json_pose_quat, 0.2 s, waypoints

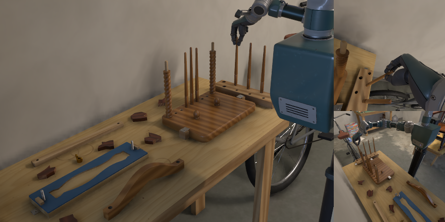R 587 -445 1043, 10 -4 -99, 95 -30 11, 0, tips 15 40 125, 24 56 126, 7 55 125, -10 41 58, -21 39 54. Base. Camera -337 947 1558, 63 -63 -46, -72 -69 -5
{"arm": {"position": [0.587, -0.445, 1.043], "rotation": [0.045, 0.805, 0.590, 0.031], "gripper": 0.000, "thumb": [0.015, 0.040, 0.125], "index": [0.024, 0.056, 0.126], "middle": [0.007, 0.055, 0.125], "ring": [-0.010, 0.041, 0.058], "little": [-0.021, 0.039, 0.054]}, "base": [0.000, 0.000, 0.000]}

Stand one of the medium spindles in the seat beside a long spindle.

{"arm": {"position": [0.586, -0.427, 1.099], "rotation": [0.045, 0.805, 0.590, 0.032], "thumb": [0.016, 0.048, 0.121], "index": [0.023, 0.052, 0.124], "middle": [0.006, 0.051, 0.123], "ring": [-0.010, 0.041, 0.059], "little": [-0.020, 0.039, 0.054]}, "base": [0.000, 0.000, 0.001]}
